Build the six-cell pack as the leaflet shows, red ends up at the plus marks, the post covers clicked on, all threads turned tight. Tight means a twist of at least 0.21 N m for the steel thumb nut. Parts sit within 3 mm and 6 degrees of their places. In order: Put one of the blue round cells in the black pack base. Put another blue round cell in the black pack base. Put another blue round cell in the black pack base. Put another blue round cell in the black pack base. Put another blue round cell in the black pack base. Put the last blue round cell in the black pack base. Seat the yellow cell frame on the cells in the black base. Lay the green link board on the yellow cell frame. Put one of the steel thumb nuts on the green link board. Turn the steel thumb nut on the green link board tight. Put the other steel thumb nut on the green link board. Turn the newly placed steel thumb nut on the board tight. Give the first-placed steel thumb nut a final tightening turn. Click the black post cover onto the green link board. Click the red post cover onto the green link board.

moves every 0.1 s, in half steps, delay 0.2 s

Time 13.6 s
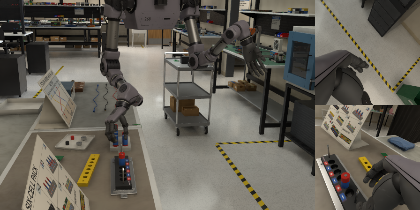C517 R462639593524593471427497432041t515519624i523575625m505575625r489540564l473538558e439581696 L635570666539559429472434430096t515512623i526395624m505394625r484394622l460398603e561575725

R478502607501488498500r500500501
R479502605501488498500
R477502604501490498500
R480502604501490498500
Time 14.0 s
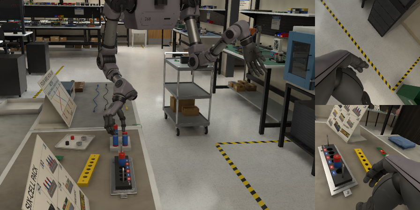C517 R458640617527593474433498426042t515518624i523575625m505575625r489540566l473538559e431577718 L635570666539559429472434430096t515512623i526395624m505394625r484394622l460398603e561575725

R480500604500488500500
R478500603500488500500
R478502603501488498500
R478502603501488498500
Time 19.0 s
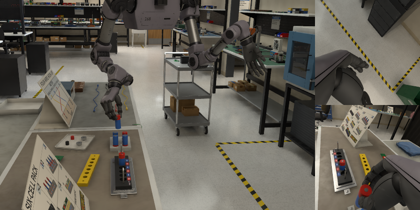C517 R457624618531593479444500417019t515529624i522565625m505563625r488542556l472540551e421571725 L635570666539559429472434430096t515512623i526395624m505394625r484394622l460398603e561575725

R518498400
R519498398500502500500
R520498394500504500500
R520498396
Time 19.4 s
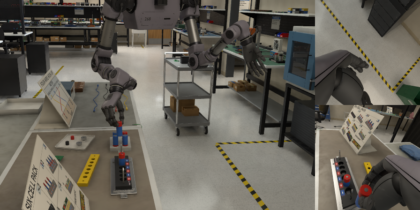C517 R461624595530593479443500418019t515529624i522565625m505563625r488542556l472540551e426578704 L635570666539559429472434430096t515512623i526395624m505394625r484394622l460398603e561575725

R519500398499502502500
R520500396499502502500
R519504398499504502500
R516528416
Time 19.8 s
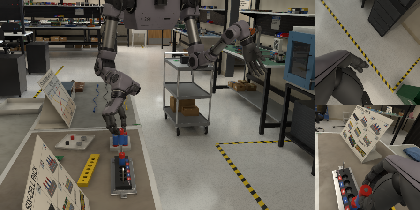C517 R466625572530593478441500419019t515529624i522565625m505563625r488542556l472540551e434580682 L635570666539559429472434430096t515512623i526395624m505394625r484394622l460398603e561575725

R513552433
R507570466
R501576491
R499564502
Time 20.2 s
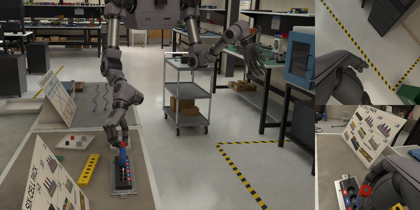C517 R469632555529593478440500420019t515529624i522565625m505563625r488542556l472540551e445576664 L635570666539558429472434430096t515512623i526395624m505394625r484394622l460398603e561575725

R500538503
R500518503
hold
hold
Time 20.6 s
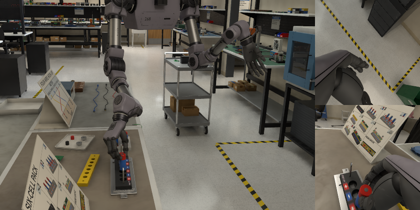C517 R469643555529593478440500420019t515529624i522565625m505563625r488542556l472540551e450575661 L635570666539559429472434430096t515512623i526395624m505394625r484394622l460398603e561575725

hold
R500502500502500504500
R500504500503500507500
R501504498
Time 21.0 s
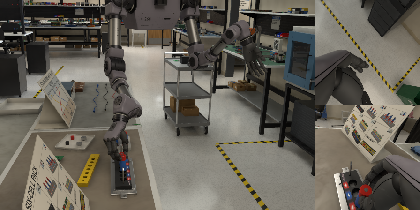C517 R469644555529593478440499420019t515529624i522565625m505563625r488542556l472540551e450575661 L635570666539559429472434430096t515512623i526395624m505394625r484394622l460398603e561575725

R500506500
R500504500
R501504498
R501506498502500501500
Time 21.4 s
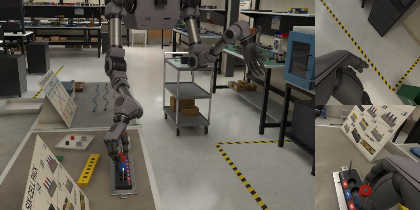C517 R469645555526594479440499420019t515529624i522565625m505563625r488542556l472540551e451575660 L635570666539559429472434430096t515512623i526395624m505394625r484394622l460398603e561575725

R500508500
R499510502
R499512502
R500512500
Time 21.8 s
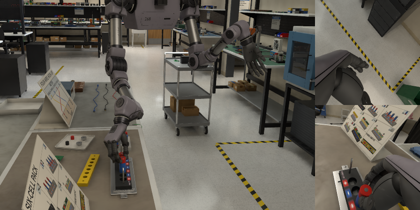C517 R469647555526594479440499420019t515529624i522565625m505563625r488542556l472540551e452574659 L635570666539559429472434430096t515512623i526395624m505394625r484394622l460398603e561575725

R501510498
R500506500
R500502500
hold
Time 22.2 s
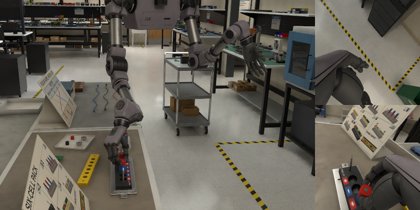C517 R469649555526594479440499420019t515529624i522565625m505563625r488542556l472540551e453574658 L635570666539559429472434430096t515512623i526395624m505394625r484394622l460398603e561575725

hold
Rt501506499i500497500m500498500
R500498500t501500500i500499500m500499500
Rt500499500i500501500m500501500
R500498500
R500488500t499500500i500501500m500501500
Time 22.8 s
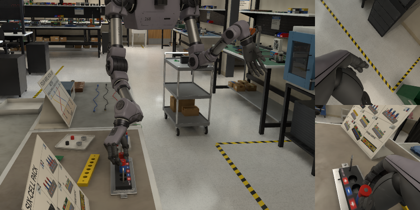C517 R469649555526594479440499420021t515528624i522565625m505564626r488542556l472540551e453574658 L635570666539559429472434430096t515512623i526395624m505394625r484394622l460398603e561575725

R500474500t500499500i500501500m500502500
R499452504499498502500t500495500i500505500m500505500
R500436517497490508500t500492500i501509500m500509500r500498505l500499504
R499444549493474520500t500492500m500509500r500497506
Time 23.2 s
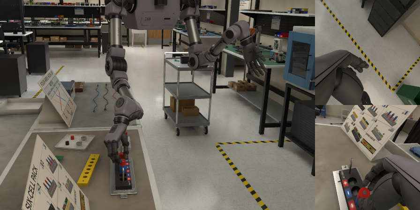C517 R469645555526594479440499420024t515527624i522567625m505566625r488542556l472540551e452574659 L635570666539559429472434430096t515512623i526395624m505394625r484394622l460398603e561575725

R499464578489458529500r500498506l500499504
R498484599483446534500r500500505l500499504
R497494604477442535500r500500504l500499504
R495498607477438533500l500499504
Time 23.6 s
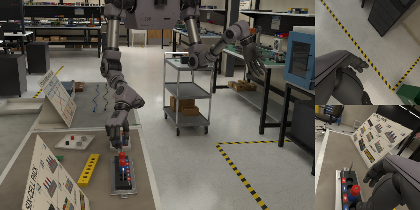C517 R468634567515596477462484409042t515519624i523575625m505575625r489540562l473539555e444579673 L635570666539559429472434430096t515512623i526395624m505394625r484394622l460398603e561575725

R494500609479434529500
R493502606484432526500
R493502603491432523500
R493502596496438522500
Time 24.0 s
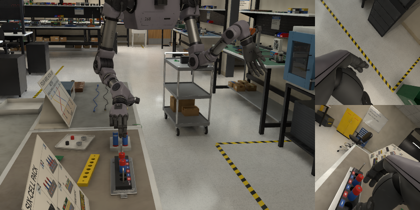C517 R467633590505594466511466407042t515518624i523575625m505575625r489540566l473538559e430580697 L635570666539559429472434430096t515512623i526395624m505394625r484394622l460398603e561575725

R493504589500444524500
R497506586505446528500
R497506596507442535500
R497506604506440539500
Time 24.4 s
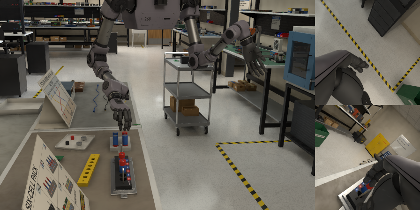C517 R465634610502594466556470423042t515518624i523575625m505576625r489540566l473538559e418574713 L635570666539559429472434430096t515512623i526395624m505394625r484394622l460398603e561575725

R498508602504444540500
R499520583500456532500
R498540558499470522500
R498546533501482513500
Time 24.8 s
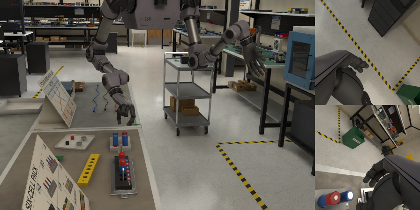C517 R464635631489593466588493452042t515518624i523575625m505576625r489540566l473538559e415568725 L635570666539559429472434430096t515512623i526395624m505394625r484394622l460398603e561575725

R498538513
R500524503
hold
hold
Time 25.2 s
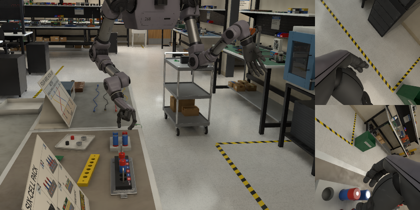C517 R464643637485592464593500463042t515518624i523575625m505576625r489540566l473538559e418568730 L635570666539559429472434430096t515512623i526395624m505394625r484394622l460398603e561575725

hold
R497508500
R498516499
R500524500
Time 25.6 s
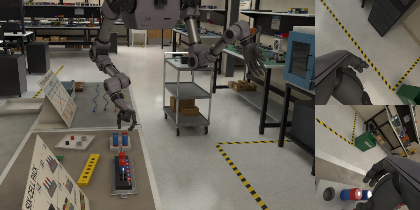C517 R464644637485592465593500462042t515518624i523575625m505576625r489540566l473538559e419568730 L635570666539559429472434430096t515512623i526395624m505394625r484394622l460398603e561575725

R500530500
R500528500
R500518500
R500510500
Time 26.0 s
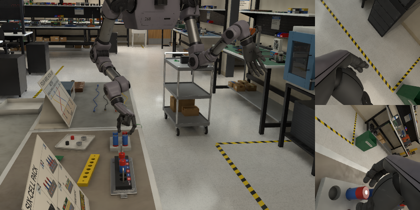C517 R464650637485592465593500462042t515518624i523575625m505576625r489540566l473538559e420569728 L635570666539559429472434430096t515512623i526395624m505394625r484394622l460398603e561575725

hold
R500500500
hold
hold
hold
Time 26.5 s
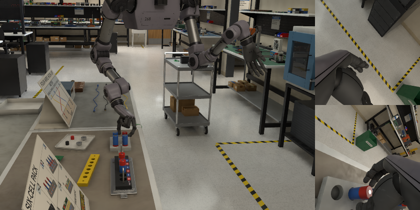C517 R464652637485592465593500462042t515518624i523575625m505576625r489540566l473538559e421570727 L635570666539559429472434430096t515512623i526395624m505394625r484394622l460398603e561575725

Rt500504500i500497500m500496500
Rt500507500i499493500m500493500
Rt500510500i499491500m500490500
Rt500511500i499490500m500489500
Rt500502500i500499500m500498500
Rt501506498i500497499m500497498r500501499l500500499
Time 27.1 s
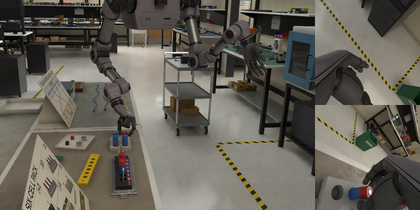C517 R464652637485592465593500462030t515524624i522569625m505569626r489540566l473538559e421570728 L635570666539559429472434430096t515512623i526395624m505394625r484394622l460398603e561575725

Rt501510497i500496499m500495498r500500497l500500497
Rt501511497i500495499m500494498
R500494500i500495499r500500497
R500484500i500494499m500494498r500500497l500500498
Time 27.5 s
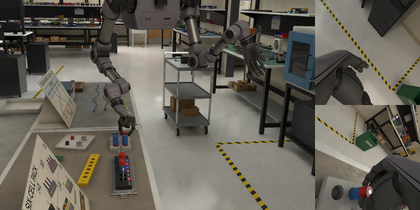C517 R464652637485592465593500462020t515530624i522565625m505565625r489540564l473538558e421570728 L635570666539559429472434430096t515512623i526395624m505394625r484394622l460398603e561575725

R497470493l500500498
R492454480500504500500r500500497l500500498
R484440461500508500500l500501498
R476436444500510500500m500495498r500501497l500501498
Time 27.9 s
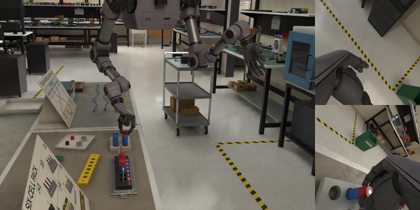C517 R464648637485592465593500462019t515530624i522564625m505564625r489540561l473538555e419569728 L635570666539559429472434430096t515512623i526395624m505394625r484394622l460398603e561575725

R473436431500512500500
R472434429500512500500l500501498
R474442437499512502500r500501499
R476446441499512502500
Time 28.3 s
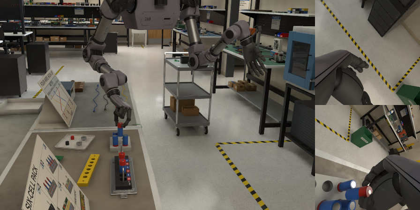C517 R459635625483593466590500456019t515530624i522564625m505564625r488541557l473539553e410568720 L635570666539559429472434430096t515512623i526395624m505394625r484394622l460398603e561575725

R482458453500508500500
R488474472500504500500r500501499l500501499
R493486485
R499494494499502502500
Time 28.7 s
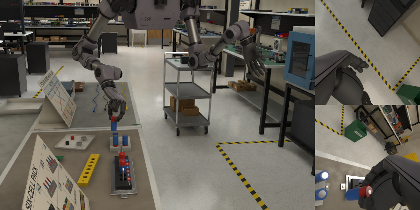C517 R454623613480593468586500449019t515530624i522564625m505564625r488542556l472540552e399565706 L635570666539559429472434430096t515512623i526395624m505394625r484394622l460398603e561575725

hold
hold
hold
B502499505
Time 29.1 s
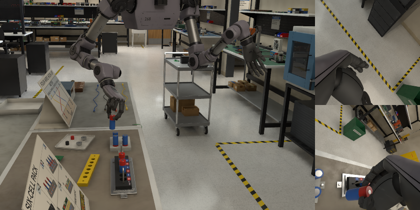C517 R453622611479592468585501448019t515530624i522564625m505564625r488543556l472541551e398564704 L635570666539559429472434430096t515512623i526395624m505394625r484394622l460398603e561575725

B508497518
B517493536
B524490550
B526489554
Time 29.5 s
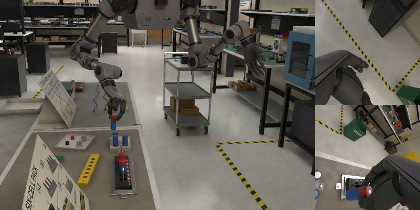C517 R456622609480592467586501450019t515530624i522564625m505564625r488543556l472541551e399564701 L636571669541559430474434429096t515512623i526395624m505394625r484394622l460398603e561575725

B524490551
B517493536
B508496518
Rt499510497i500495498
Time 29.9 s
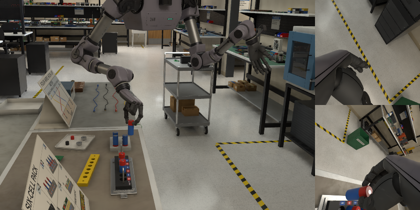C517 R478621593485592464593501463019t515530624i522564625m505564625r488543556l472541551e407564676 L647570680551558437484434427096t515512623i526395624m505394625r484394622l460398603e564575725

hold
hold
hold
Rt502510498
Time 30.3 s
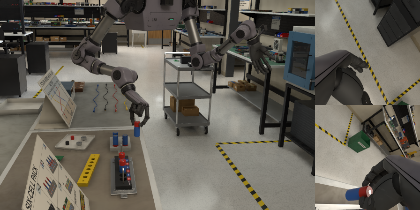C517 R482622591486592464594501466019t514530624i522564625m505564625r488543556l472541551e409564671 L648570683553559439487434426096t515512623i526395624m505394625r484394622l460398603e564575725

hold
hold
R498502486500502500500
R495504469500506500500
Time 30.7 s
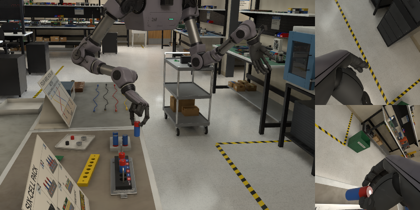C517 R482622591486592464594501466020t514529624i522564625m505564625r488543556l472541551e409564671 L648570683553559439487434426096t515512623i526395624m505394625r484394622l460398603e564575725

R491508444500510500500
R485514421500514500500
R481516403500516500500
R480520394500518500500
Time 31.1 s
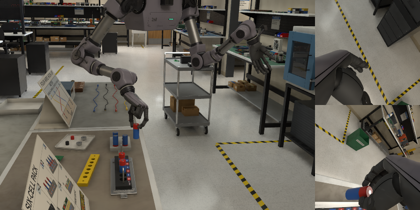C517 R481623585485592465593501462019t515530624i522564625m505564625r488543556l472541551e409564666 L648570683553559439487434426096t515512623i526395624m505394625r484394622l460398603e564575725

R481520393497518500500
R481520393497518500500
R481522393499518502500
R482528398499518502500
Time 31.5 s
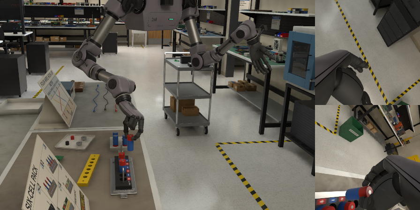C517 R476627562481592467587501451019t515530624i522564625m505564625r488543556l472541551e415566651 L648570683553559439487434426096t515512623i526395624m505394625r484394622l460398603e564575725

R486548426498512499500
R493566458498508499500
R498560486499504502500
R502540497
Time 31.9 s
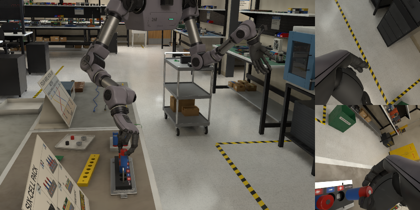C517 R472635541477593470581500441019t515530624i522564625m505564625r488543556l472541551e428568639 L648570682553558439487434426096t515512623i526395624m505394625r484394622l460398603e564575725

R502520501
hold
hold
R500500500
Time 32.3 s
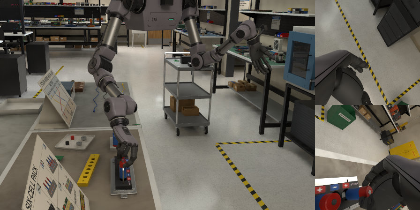C517 R472644539476592470579501439019t515530624i522564625m505564625r488543556l472541551e436571638 L648570683553559439487434426096t515512623i526395624m505394625r484394622l460398603e564575725

hold
R500504500501500498500
R500506500504500498500
R500504500504500498500
R500502497
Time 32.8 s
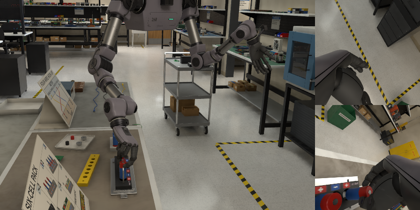C517 R472644540476592470579501439019t515530624i522564625m505564625r488543556l472541551e436571638 L648570683553559439487434426096t515512623i526395624m505394625r484394622l460398603e564575725

R498504499
R500506500
R500508500
R500508500
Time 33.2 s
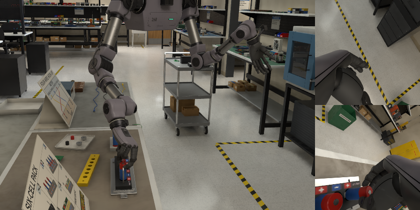C517 R472645539477593472579501439019t515530624i522564625m505564625r488543556l472541551e437571637 L648570683553559439487434426096t515512623i526395624m505394625r484394622l460398603e564575725

R500510500
R500512500
R502512501
R500510500
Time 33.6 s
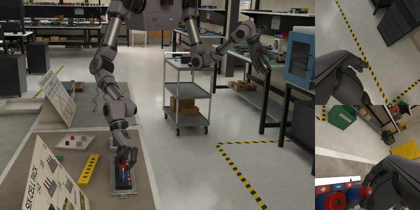C517 R472647539477593472579501439019t515530624i522564625m505564625r488543556l472541551e438571637 L648570683553559439487434426096t515512623i526395624m505394625r484394622l460398603e564575725

hold
R500502500
R500500500
hold
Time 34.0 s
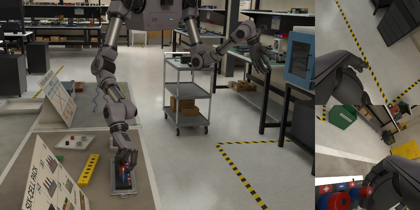C517 R472650539477593472579501439019t515530624i522564625m505564625r488543556l472541551e439571637 L648570683553559439487434426096t515512623i526395624m505394625r484394622l460398603e564575725

Rt501507498i500496499m500497499
Rt500503500i500499500m500499500
Rt500499500i500501500m500501500
R500498500
R500496500t500499500i500501500m500501500
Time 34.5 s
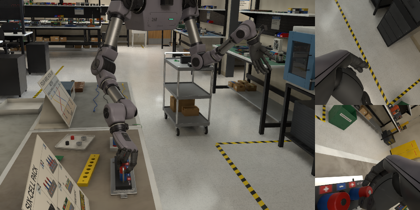C517 R472649539477593472579501439021t514529624i522564625m505564625r488543556l472541551e439571637 L648570683553559439487434426096t515512623i526395624m505394625r484394622l460398603e564575725

R500488500i500501500m500501500
R499474502t500497500i500503500m500503500
R498450506500502497500t500494500i501507500m500507500r500499503l500499502
R497432518499506492500t500491500i501509500m500509500r500498506l501498505
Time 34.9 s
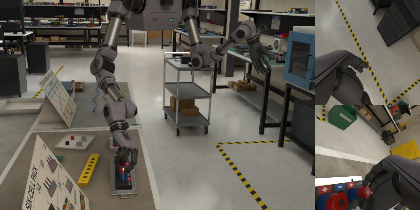C517 R472648540477593472579501439024t514527625i522566625m505566625r488543556l472541551e439571637 L648570683553559439487434426096t515512623i526395624m505394625r484394622l460398603e564575725

R493442551496518482500r500498508l501497505
R489466583494528474500t501496500m500503500l500498506
R490484596492530467500r500500504
R491494585489530470500l500500503
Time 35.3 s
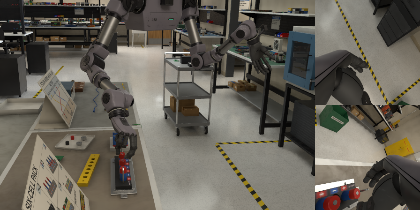C517 R471635547483594471573492432041t514519624i523575625m505575625r489540563l473538556e426569642 L648570682553558439487434426096t515512623i526395624m505394625r484394622l460398603e564575725

R492498583490530473500r500500502
R492502590490532473500
R492504593493534473500
R493504599500540473500
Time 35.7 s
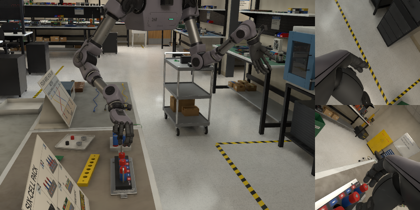C517 R469633566496594466552473419042t515518625i523575625m505575625r489540566l473537559e414567660 L648570683553559439487434426096t515512623i526395624m505394625r484394622l460398603e564575725

R493502606504544473500
R490504606510544473500
R490504606517546473500
R488504602524544470500
